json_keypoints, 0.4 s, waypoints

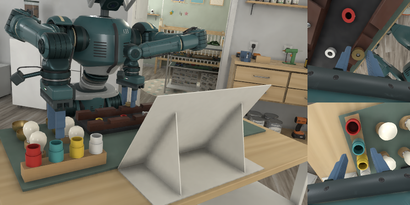R 596 -404 132, 0 0 -100, -100 2 0, 54. L 310 -13 69, 0 0 -100, -95 -31 0, 36. Base. Camera 1290 -630 444, -76 58 -30, 58 81 10
{"right": {"points": [595.5, -404.1, 251.6, 632.7, -404.5, 131.7, 558.7, -403.2, 131.6]}, "left": {"points": [310.7, -13.4, 189.5, 283.7, -22.1, 69.6, 336.9, -4.8, 69.4]}, "base": [0.0, 0.0, 0.000]}

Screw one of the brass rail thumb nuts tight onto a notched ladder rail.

{"right": {"points": [595.7, -403.9, 251.9, 632.8, -404.4, 131.9, 558.8, -403.0, 131.8]}, "left": {"points": [310.4, -13.4, 189.5, 299.3, -39.2, 69.5, 321.6, 12.2, 69.5]}, "base": [-0.1, 0.0, 0.000]}
